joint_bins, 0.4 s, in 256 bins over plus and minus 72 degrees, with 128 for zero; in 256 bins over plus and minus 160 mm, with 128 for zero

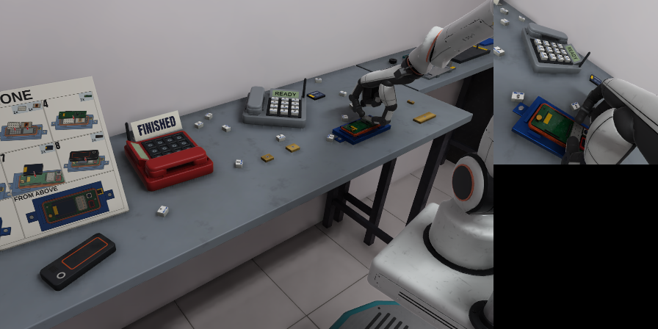R joints 42 -8 133 35 37 -75, 457 -223 31, 2 5 -100, 99 -17 1, 15, tips 24 40 155, 25 91 157, 9 64 89, -14 61 80, -31 59 73. Torso joints 385. Base. Camera -55 822 616, 57 -59 -56, -71 -71 2

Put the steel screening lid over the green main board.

128 129 129 132 126 125 0 128 128 128 128 128 128 128 128 128 128 128 128 128 128 128 128 128 128 128
